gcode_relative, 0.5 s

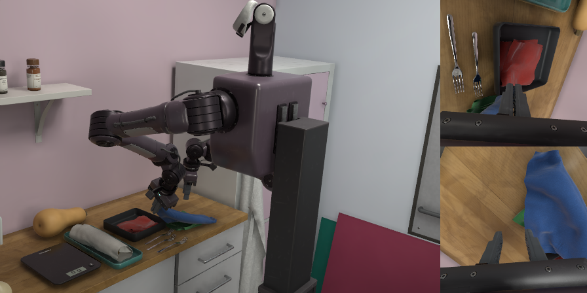R 495 -184 981, 22 -5 -98, -73 65 -20, 36. L 458 20 985, 53 -10 -84, 84 2 53, 2. Base. Camera -739 1156 1708, 60 -75 -27, -77 -64 6

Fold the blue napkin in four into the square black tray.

T1 G91 G1 X13.0 Y26.2 Z-7.6 A-1.1 B3.6 C15.1 S36.3
T2 G91 G1 X0.0 Y0.0 Z0.0 A0.0 B0.0 C0.0 S2.6
